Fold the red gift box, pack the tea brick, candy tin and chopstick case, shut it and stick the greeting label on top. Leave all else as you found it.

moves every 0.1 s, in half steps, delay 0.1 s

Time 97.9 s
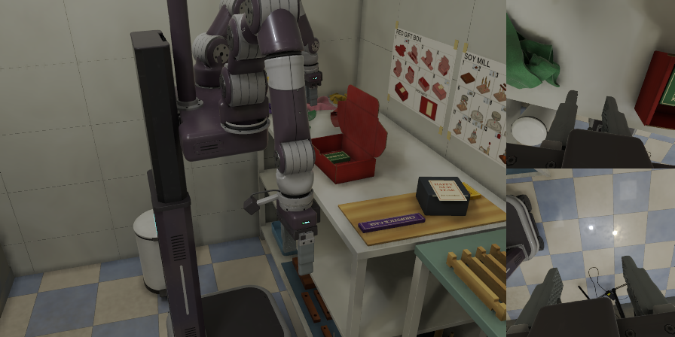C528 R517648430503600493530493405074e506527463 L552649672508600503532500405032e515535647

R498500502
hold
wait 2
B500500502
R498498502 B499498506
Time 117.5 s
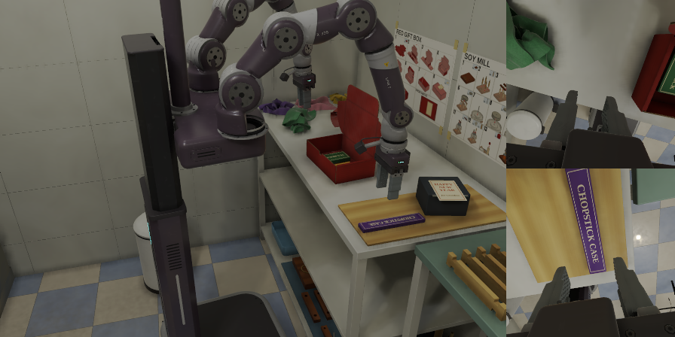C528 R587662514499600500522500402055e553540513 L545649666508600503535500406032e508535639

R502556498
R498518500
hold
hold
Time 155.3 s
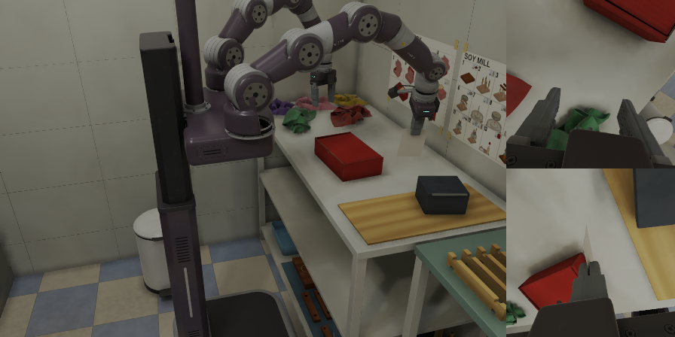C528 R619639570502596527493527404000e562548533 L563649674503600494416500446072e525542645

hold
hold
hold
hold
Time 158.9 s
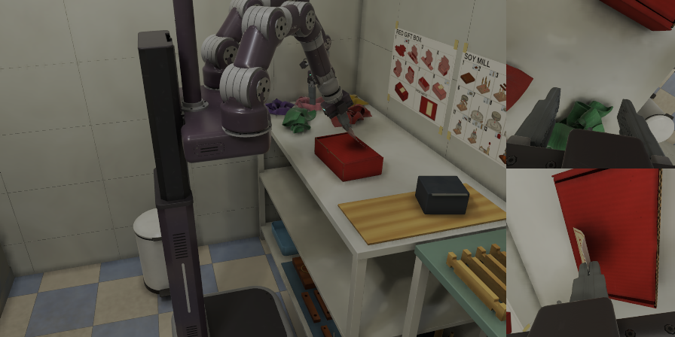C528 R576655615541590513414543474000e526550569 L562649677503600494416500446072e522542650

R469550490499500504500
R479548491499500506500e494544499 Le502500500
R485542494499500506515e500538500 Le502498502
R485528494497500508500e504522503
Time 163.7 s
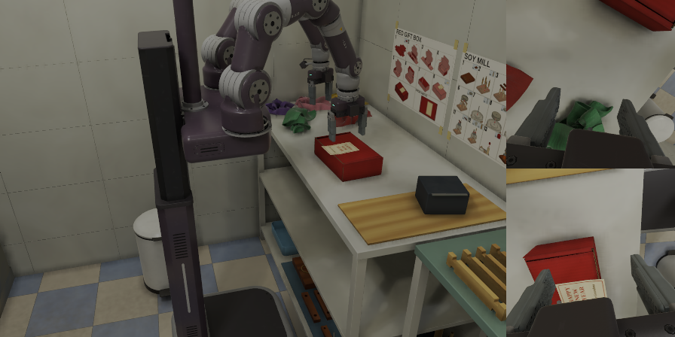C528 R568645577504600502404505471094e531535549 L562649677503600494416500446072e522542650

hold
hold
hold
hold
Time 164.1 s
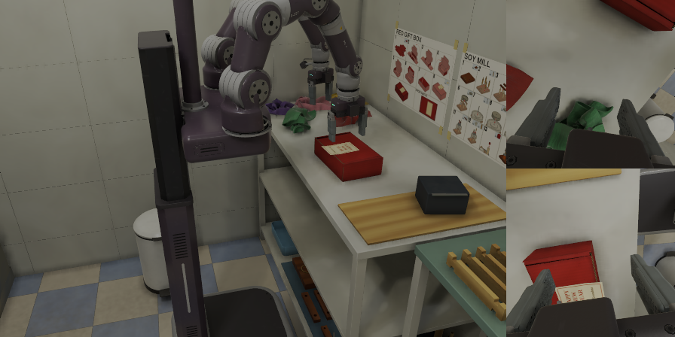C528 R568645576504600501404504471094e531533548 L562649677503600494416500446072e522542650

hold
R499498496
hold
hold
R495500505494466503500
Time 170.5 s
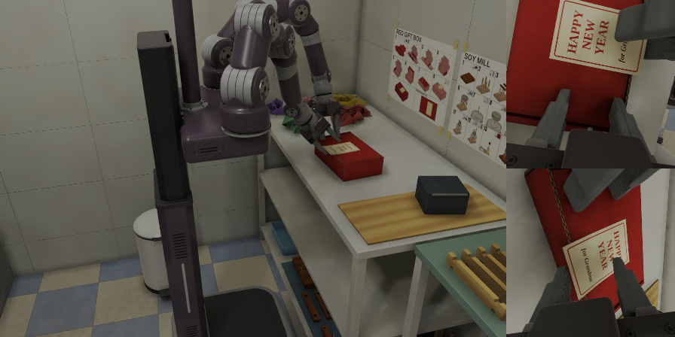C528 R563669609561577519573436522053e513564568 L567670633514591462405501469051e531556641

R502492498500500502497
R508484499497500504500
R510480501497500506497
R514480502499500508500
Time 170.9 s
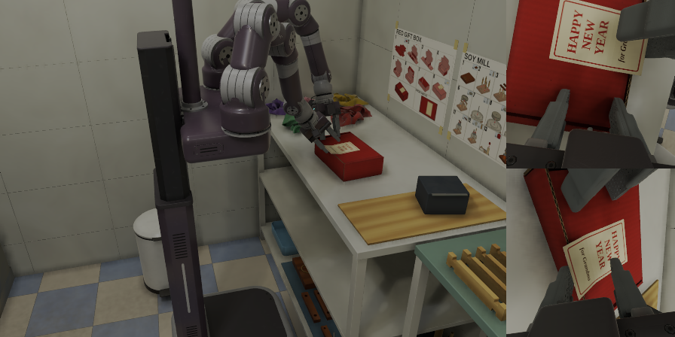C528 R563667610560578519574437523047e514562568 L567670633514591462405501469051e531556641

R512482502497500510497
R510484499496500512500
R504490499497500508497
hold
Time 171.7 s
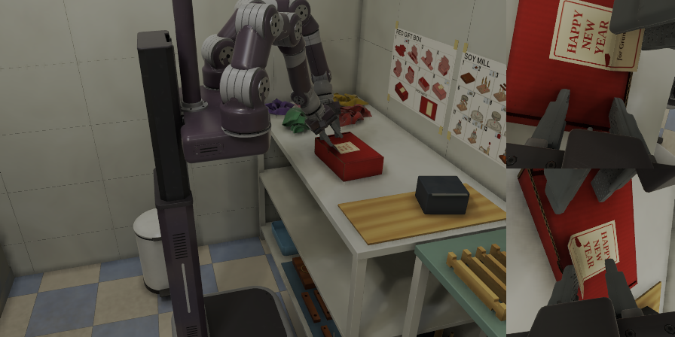C528 R566663610553583517579444524035e518556569 L567670633514591462405501469051e531556641

R498500498500500500497
hold
R500498498500500500497
hold
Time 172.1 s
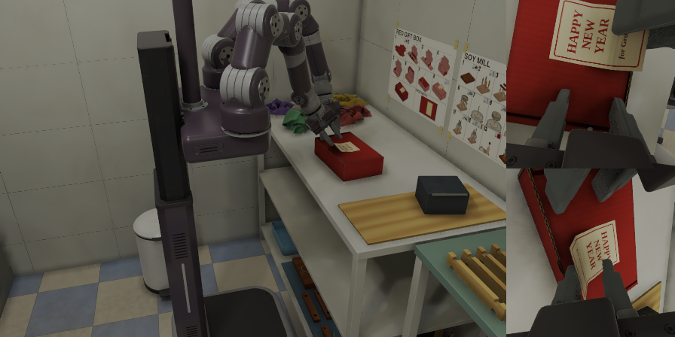C528 R566663610553583517579444524029e518557569 L567670633514591462405501469051e531556641

R498498498500500500497
hold
R498498500500500498497
hold
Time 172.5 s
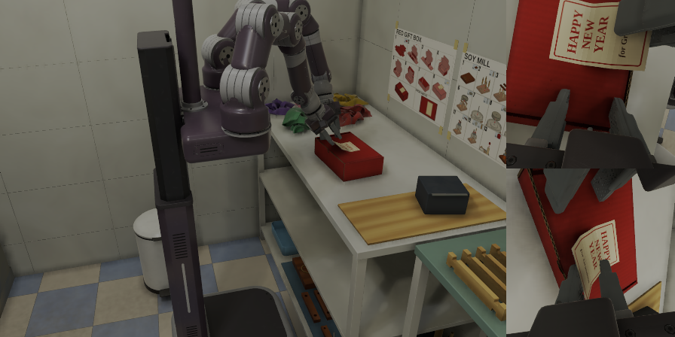C528 R566663610553583516579444524023e518556569 L567670633513591462405501469051e531556641

R500498498500500500497
hold
R498500498500500500497
hold
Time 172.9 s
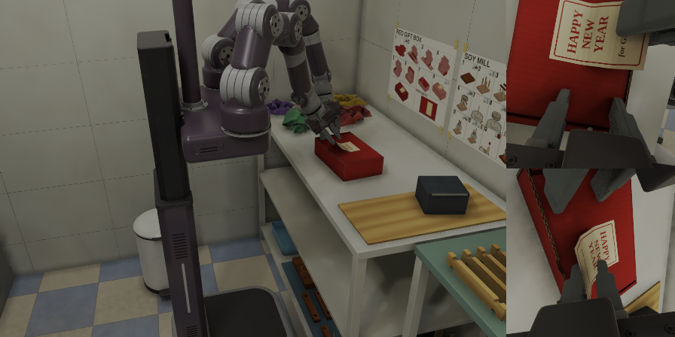C528 R566663610554583516579444524017e518556569 L567670633514591462405501469051e531556641

R498498498502500500497
hold
R500498498500500500497
R500498500
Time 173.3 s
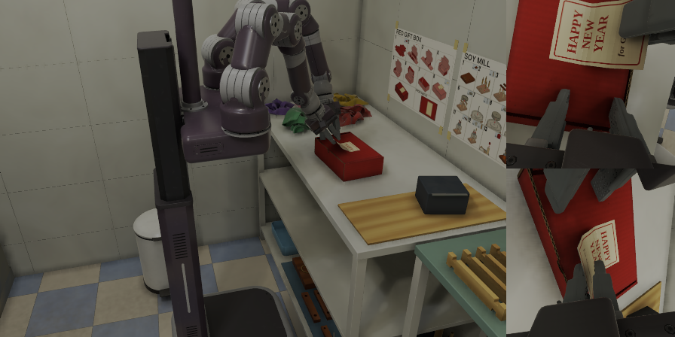C528 R566663610553583517579444524011e518557568 L567670633514591462405501469051e531556641

R498498500500500500497
hold
hold
R508486501499500508500
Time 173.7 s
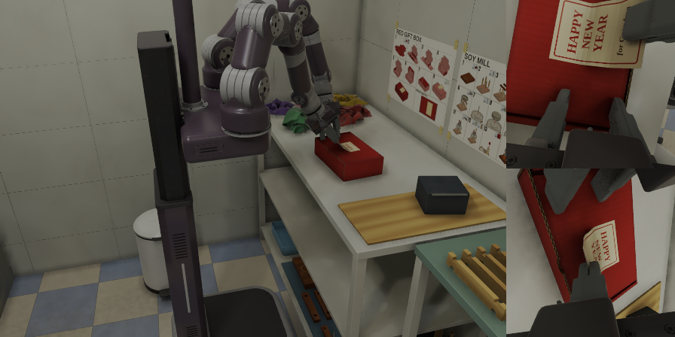C528 R566663610553583517579444524000e518556569 L567670633514591462405501469051e531556641

R516474502496500514500
R518470503496502516500
R518468503496502514500
R518466503496500512500
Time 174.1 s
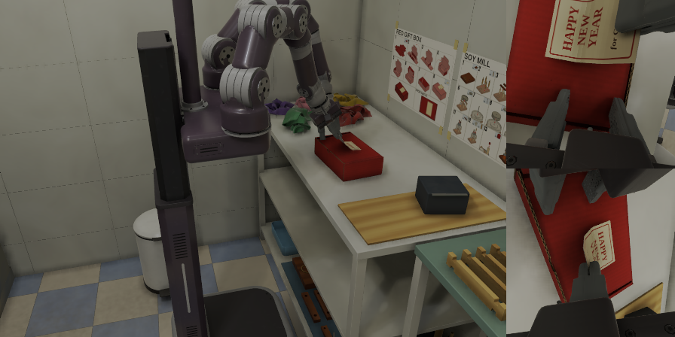C528 R569659611547587515583451525000e522551570 L567670633513591462405501469050e531555641

R518466503497500510500
R518466504
R520466503500500502500
R522466503
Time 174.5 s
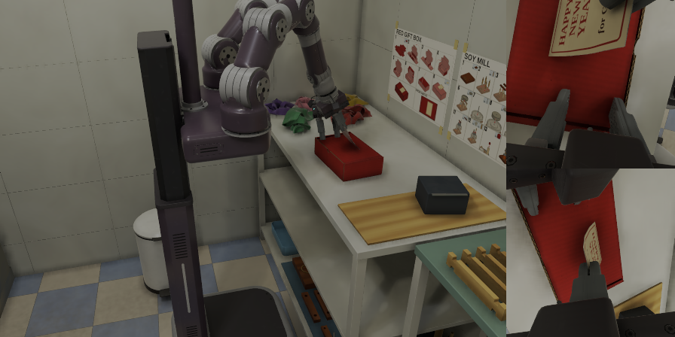C528 R573652613541590513587457526000e526544571 L567670633513591462405501469050e531555641

R525468506
R531476508501500496500
R533484509501500494500
R520490505501500494500
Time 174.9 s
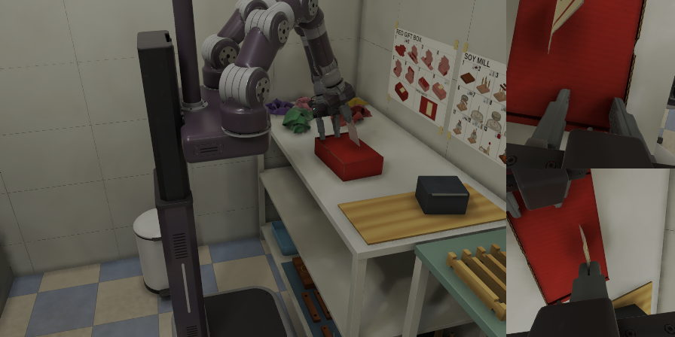C528 R579646614541590513586457526000e529541570 L567670633513591462405501469050e531555641

R506494501
hold
hold
R507514509
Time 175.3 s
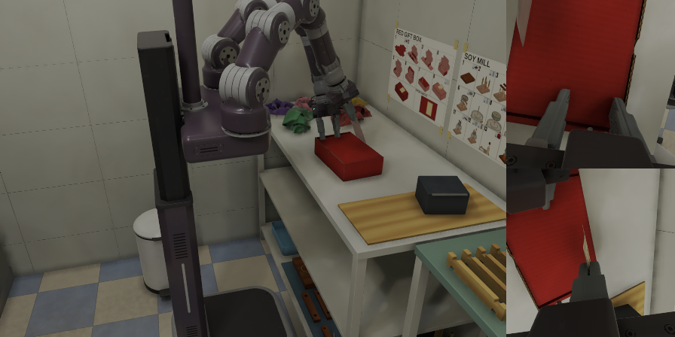C528 R581644615544589513585454526000e529541570 L567670633513591462405501469051e531555641

R514528518
R512530514
R507526505
R502522500
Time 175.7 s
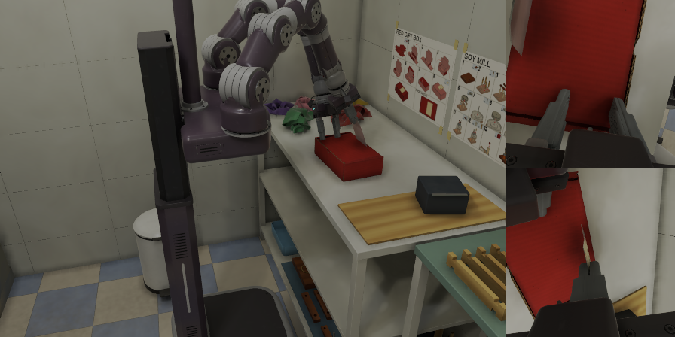C528 R584649618543589513585455526000e531546572 L567670633513591462405501469050e531555641

R498518498
R488512496500500502500
R477512493499500504500
R469518490499500504500
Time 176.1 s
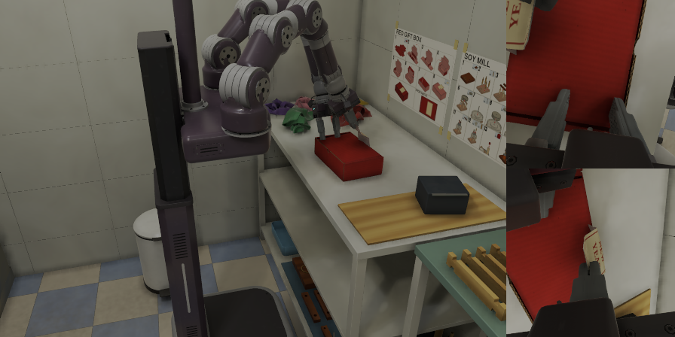C528 R583653618543589513586455526000e532549573 L567670633513591462405501469050e531555641

R465526487499500504500
R469536488499500504500
R473542490499500506500
R479542493
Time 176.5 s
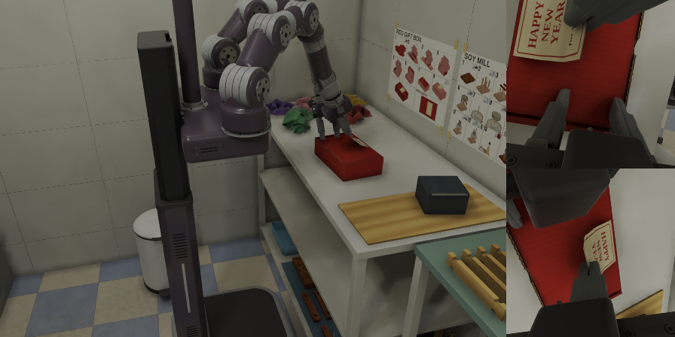C528 R577659616540591512587458526000e530551574 L567670633513591462405501469051e531555641

R484538496499500506515
R487528494497498508500
R485516492496498514529
R481510491493500523500
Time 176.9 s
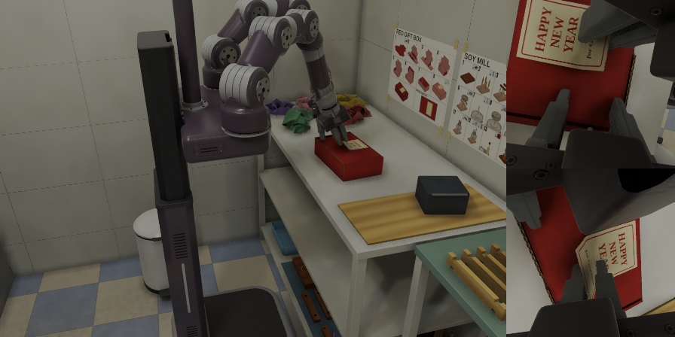C528 R573667615536593511589462527015e530556576 L567670633513591462405501469050e531555641

R479508491490500531525
R477506491489500533500
R477500491492500531500
R482498496497500520500
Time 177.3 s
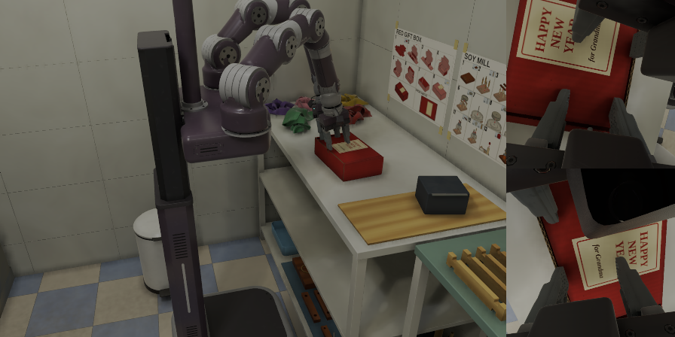C528 R569669613517598504594482529060e535556578 L567670633513591462405501469050e531555641

R492498499499500508500
hold
R500498498
hold
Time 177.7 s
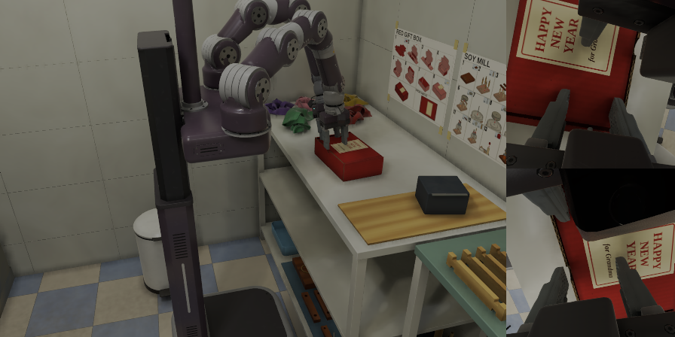C528 R567669613508600502595491529060e536557577 L567670633513591462405501469051e531555641

hold
R516496502499500508480
R533494507496500514460
R547498513496500512468
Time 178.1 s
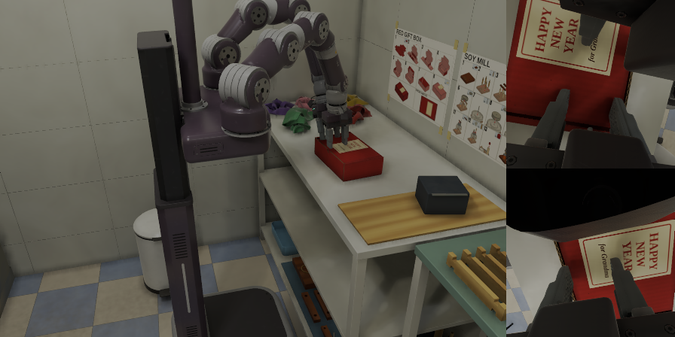C528 R569669613505600502596495529033e538558577 L567670633514591462405501469051e531556641

R551504513499500506490
R541510510499500504500
R525514506499500504500
R510516503
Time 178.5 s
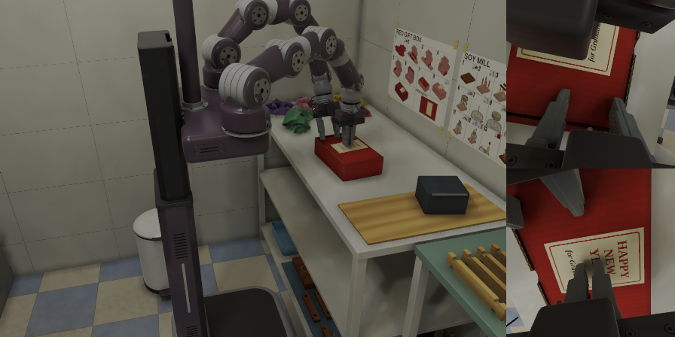C528 R579670616499600500596501529010e543568576 L567670633513591462405501469050e531555641

R502514498
R500508498
R500506498
R500494498
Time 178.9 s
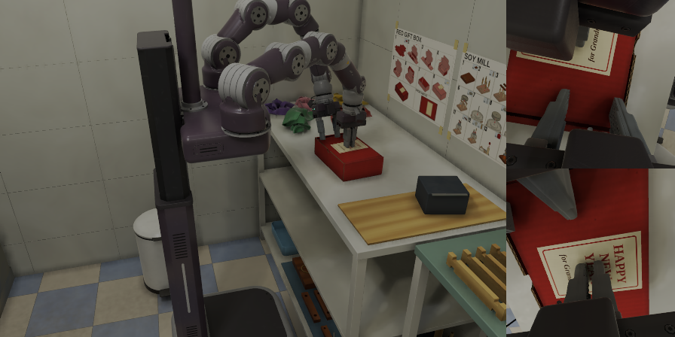C528 R579672617498600500596502529009e544572576 L567670633514591462405501469051e531556641

R500484498500500500536
R500482498
R496490497500500500540
R498498498500500500531
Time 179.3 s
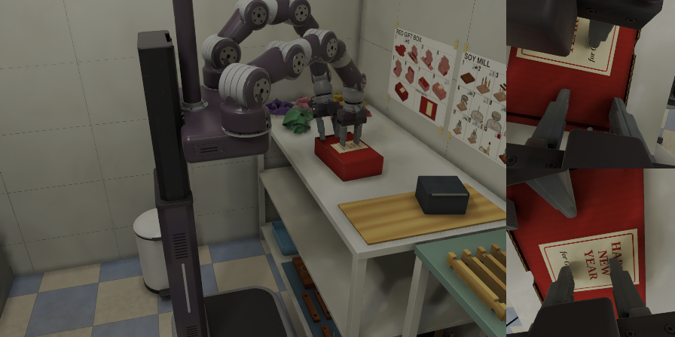C528 R580670617498600500596502529055e544570576 L567670633513591462405501469051e531555641

hold
R500506498
R498512498
R498514498
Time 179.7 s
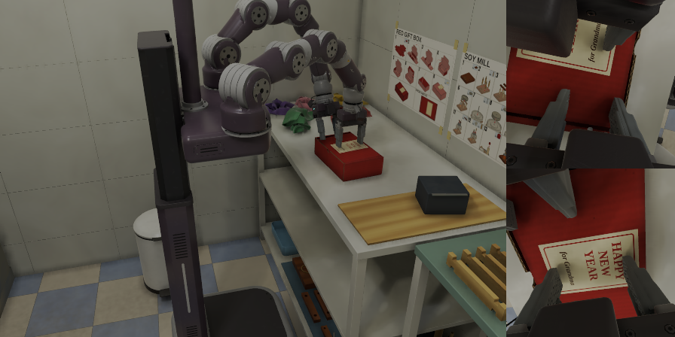C528 R580671617498600500596502529076e544571576 L567670633513591462405501469050e531555641

R498514498
R498512498
hold
hold
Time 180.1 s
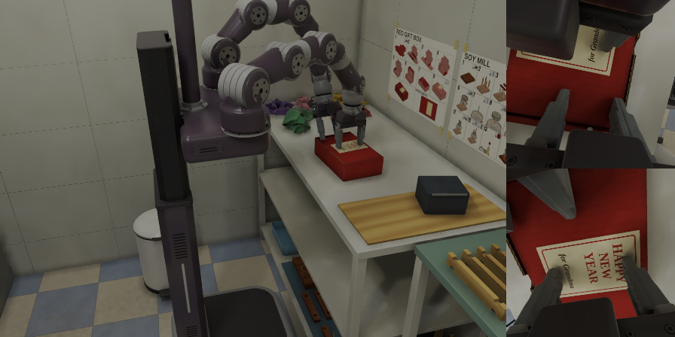C528 R580672617500600500596500529075e544572576 L567670633514591462405501469051e531556641

R497472495500500498500 L491468509
R495434489503500496504 L484432524500500502509
R492420469503500494500 L470424544506500503500
R486432439501500496504 L450438556511500506513
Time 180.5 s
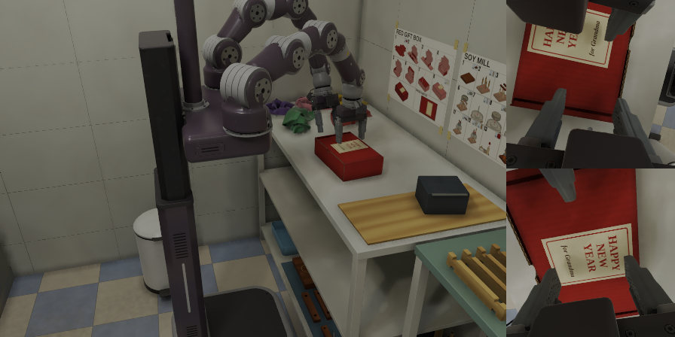C528 R580664616502600501596497529079e543564575 L565661637513592462405501469060e528550642

R485448419 L440454566513500506500
R487464409500500502503 L437466572515500506511
R487470407 L437470574517500506500
R487470409498500502504 L437470574517500506511
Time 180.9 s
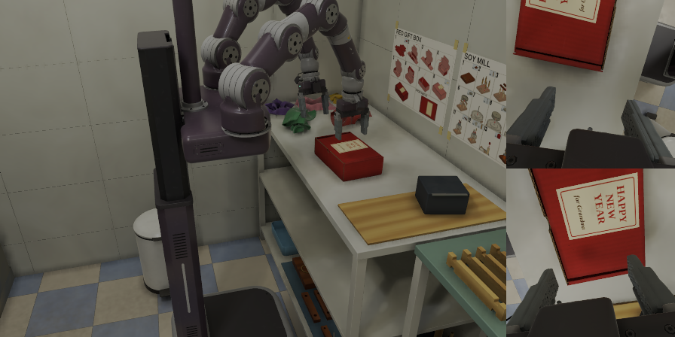C528 R577654598504600502596496529086e542546567 L552652652510595472405501468083e519539646

R485470409 L435470574517500506500
R485470407498498500504 L440470568517500508500
R485470407 L460480541
R486472413 L484492514
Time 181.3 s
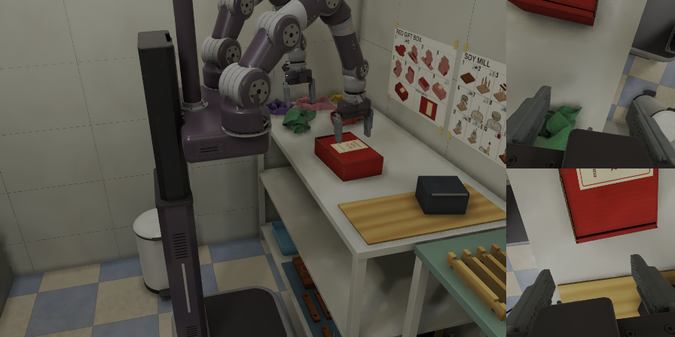C528 R574648579504600502595496530094e541534556 L540646667506598483405500468094e510533649

R492482444
R497494477
hold
hold
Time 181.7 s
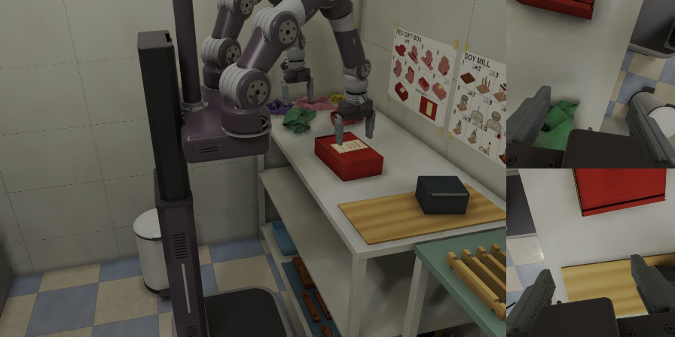C528 R573645570504600502595496530094e540528549 L539646668505598483405500468094e509532650

hold
hold
hold
R498498498
